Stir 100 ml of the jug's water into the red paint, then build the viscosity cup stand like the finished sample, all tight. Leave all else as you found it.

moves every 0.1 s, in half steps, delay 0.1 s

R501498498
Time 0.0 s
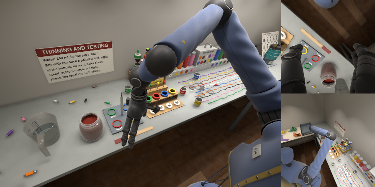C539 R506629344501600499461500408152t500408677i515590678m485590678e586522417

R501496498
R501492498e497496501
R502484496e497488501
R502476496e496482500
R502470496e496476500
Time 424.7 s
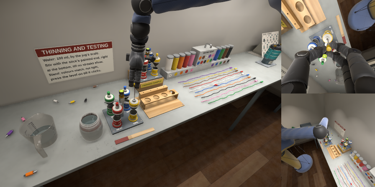C539 R501605392495600494497494400002t500485677i515514678m485505676e609489392

R497504496
R499506497
R499506497
R502504496
hold
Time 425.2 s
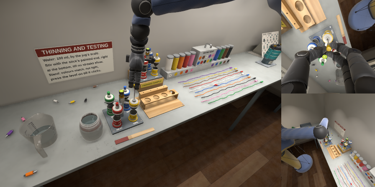C539 R501607392495600494497494400002t500485677i515514678m485505676e608490392

R500498496
hold
hold
hold
Rt500507498i500490496m500499500
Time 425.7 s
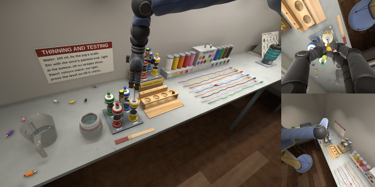C539 R501607392495600494497494400002t500485677i515515678m485505676e608490393

Rt500512495i500486494m500496498
Rt500515494i500484493m500493497
R499498497i500483493m500494497
R499502497i500482493e500500500
R499508497e497502501
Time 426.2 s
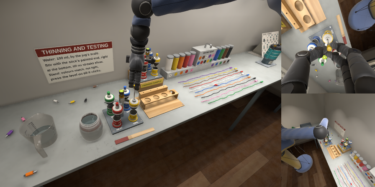C539 R501608392495600494497494400000t500487677i515515678m485500674e608490392

R500512496i500482492
R502512496
R502512496
R499510497
Rt500516492i500479491m500494497
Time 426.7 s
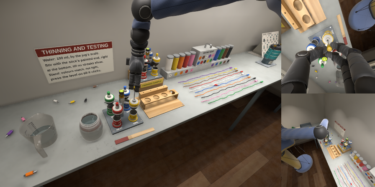C539 R501610392495600495497494400000t500487676i515515678m485500674e607491393

Rt500519491i500476490m500492496
Rt500522489i500474488m500490495
R502508496t500525487i500471486m500488493
Rt500529484i500468484m500485492
R500514496m500486492
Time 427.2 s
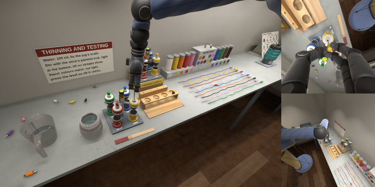C539 R501610392495600494497494400000t500488676i515515678m485498673e607491393

R500520496
R500526496t500531481i500471487
R500530496
R502530496
R502528496
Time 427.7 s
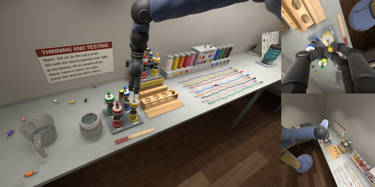C539 R501614392495600494497494400000t500490674i515516678m485498673e606493393

hold
hold
hold
R502506496
R502500496
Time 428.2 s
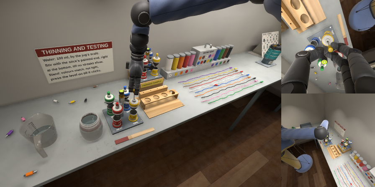C539 R501615392495600494497494400000t500490674i515516678m485498673e606494393

R501500498
hold
R500500496
hold
Rt500522488i500477490m500490494
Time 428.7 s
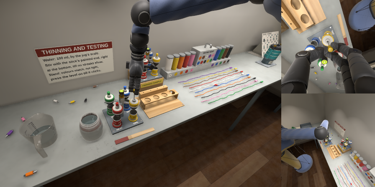C539 R501615392495600494497494400000t500490674i515516678m485498673e607494393

R499498497t500508496i500492497m500496498
R499496497t500499500i500501500m500501500
Rt500498500i500502500m500502500
Rt500498500i500503500m500503500
R500496496t500497500i500503500m500504501
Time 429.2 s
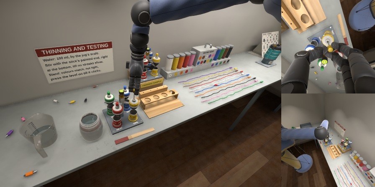C539 R501615392495600494497494400000t500487675i515519679m485499673e607494393

R500494496t500492500i500508499m500518503
R500480496t500491501i500506499m500519504
R500466496i500502500m500516504e502486496
R494454494t500496501i500498500m500509502e496476495
R481452492503500499500m500505501
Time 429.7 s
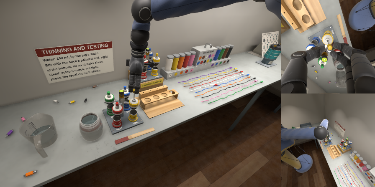C539 R501609392495600495497494400022t500478676i515524678m485519678e607490393

R462466486505500496500
R446486482507500492500
R448496483508500493500
R462498486507500495500
R481498492
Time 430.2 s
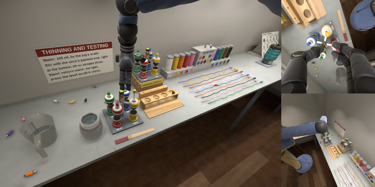C539 R489605389500600500497500400023t500477676i515523678m485522678e592486393

R492498493
hold
hold
R497496496
hold
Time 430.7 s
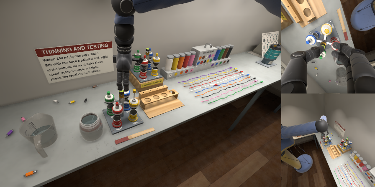C539 R488605389500600500497500400023t500477676i515523678m485522678e590486393

hold
hold
R518498492
R535500485e532502499
R546500482
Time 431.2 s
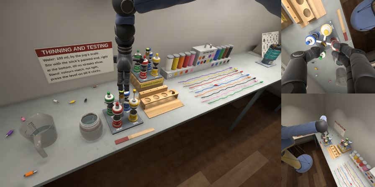C539 R492605388500600500497500400023t500477676i515523678m485522678e594485393

R550502479
R543506483
R532510488
R515512492
R503512495
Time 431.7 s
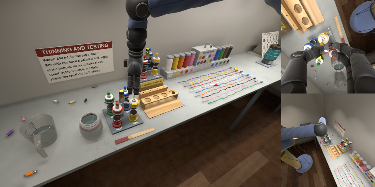C539 R501608385499600500497500400023t500477676i515523678m485522678e603488393

hold
hold
Rt500498501
hold
R501500498
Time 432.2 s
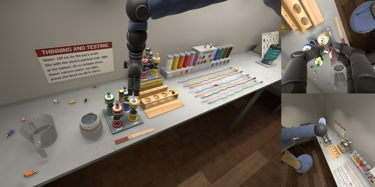C539 R501609384500600501497501400023t500477676i515523678m485522678e602488393

R501502503t500498501
R501504507
R502510505
R502518501t500497502
R502524496t500496502
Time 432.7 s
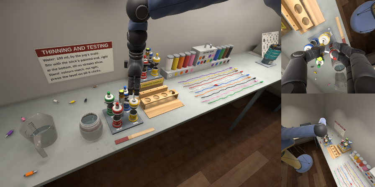C539 R501609386500600501497501400021t500479675i515523678m485522678e602489393

R500530496t500494503
R502532496
R501528498t500492503e501512503
R502522496t500492504
R502516496t500491504
